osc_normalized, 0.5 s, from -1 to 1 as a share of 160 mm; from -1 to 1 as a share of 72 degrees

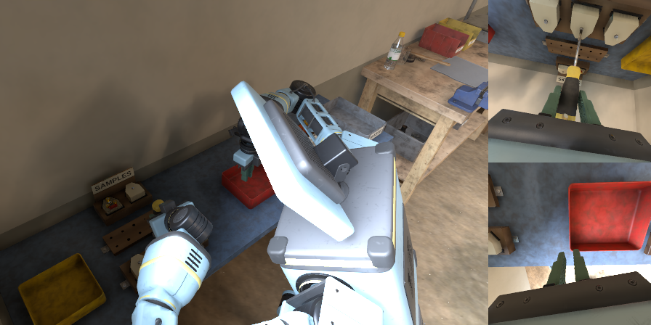R 361 -220 155, 0 0 -100, -30 -95 0, 15. L 516 75 219, 66 -43 -62, 55 84 0, 33. Base. Camera 167 576 973, 19 -71 -68, -95 -32 7

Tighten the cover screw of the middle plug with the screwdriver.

[0.000, 0.000, 0.000, 0.000, 0.000, 0.000, 0.72, 0.008, 0.007, -0.007, 0.002, 0.006, -0.287, 1.00, 0.000, 0.000, 0.000]
